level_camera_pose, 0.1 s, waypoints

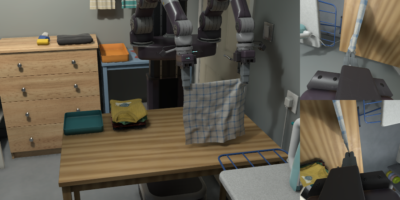R 145 488 1355, 7 98 -20, 18 -21 -96, 2. L 399 488 1403, 3 98 -22, -18 22 96, 2. Base. Camera 792, 0 38 92, 100 1 0
R536622589507598480518479404002 L600622601503598478482522596002 B500500500

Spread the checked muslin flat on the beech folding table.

R536625591507598481518480404006 L599625603503598479482521596006
